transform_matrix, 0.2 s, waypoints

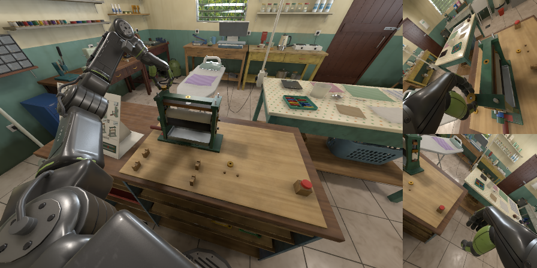R 352 -327 343, 0 0 -100, 97 26 0, 34, tips 15 22 125, 21 72 125, 4 71 125, -12 72 121, -27 74 109. L 522 493 282, 0 0 -100, -73 68 0, 18, tips 17 -32 123, 23 -66 124, 6 -65 125, -10 -40 59, -21 -40 53. Base. Head 30 42. Camera 94 43 529, 64 37 -67, 50 -86 0
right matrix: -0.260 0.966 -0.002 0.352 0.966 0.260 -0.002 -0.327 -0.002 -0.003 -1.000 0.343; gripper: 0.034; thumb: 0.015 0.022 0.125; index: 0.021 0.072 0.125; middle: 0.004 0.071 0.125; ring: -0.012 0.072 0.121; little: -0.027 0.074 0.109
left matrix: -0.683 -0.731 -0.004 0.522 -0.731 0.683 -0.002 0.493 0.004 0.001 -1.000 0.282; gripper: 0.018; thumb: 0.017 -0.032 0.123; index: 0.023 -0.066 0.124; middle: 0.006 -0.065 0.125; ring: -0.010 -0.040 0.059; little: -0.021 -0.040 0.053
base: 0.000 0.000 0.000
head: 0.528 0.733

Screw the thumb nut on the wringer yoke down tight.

right matrix: -0.260 0.966 -0.002 0.352 0.966 0.260 -0.002 -0.328 -0.002 -0.003 -1.000 0.343
left matrix: -0.795 -0.607 -0.005 0.523 -0.607 0.795 -0.002 0.492 0.006 0.001 -1.000 0.282; gripper: 0.003; thumb: 0.015 -0.053 0.115; index: 0.022 -0.058 0.122; middle: 0.006 -0.053 0.120; ring: -0.010 -0.041 0.057; little: -0.021 -0.041 0.052
head: 0.531 0.733
